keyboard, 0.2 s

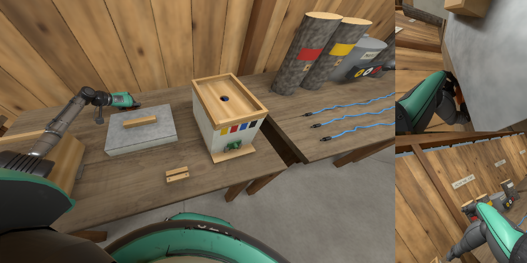R 386 95 275, -61 20 76, 69 -34 64, 96, tips 15 -12 123, 21 106 124, 4 106 125, -13 107 122, -28 104 102. L -373 483 557, -16 82 55, -96 0 -28, 24, tips 17 -20 106, 17 -74 107, 6 -44 72, -10 -40 64, -22 -39 58. Base. Head 10 47. Camera 495, -1 78 62, 100 1 0

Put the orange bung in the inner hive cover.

L> d1 r13 x15 thumb 0 -1 0 index 0 1 0 middle 0 0 -3 ring 0 0 -3 little 1 0 -1
